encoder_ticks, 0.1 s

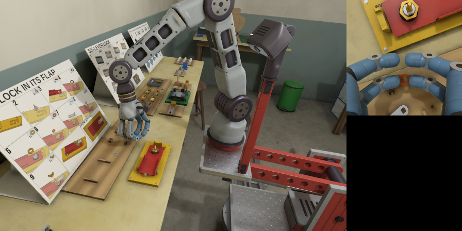R joints -31 18 114 15 60 -48, 661 270 36, -27 10 -96, 33 94 0, 5, tips 18 -13 129, 18 9 128, -18 14 131, -18 -14 131. Torso joints 245. Base. Camera 440 942 539, 12 -86 -49, -98 -19 8
1695,2254,3340,2216,2730,1497,5,18,-13,129,18,9,128,-18,14,131,-18,-14,131,245,0,0,2048

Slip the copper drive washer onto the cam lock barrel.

1642,2201,3393,2242,2702,1588,5,18,-13,130,18,8,128,-18,8,128,-18,-8,128,245,0,0,2048
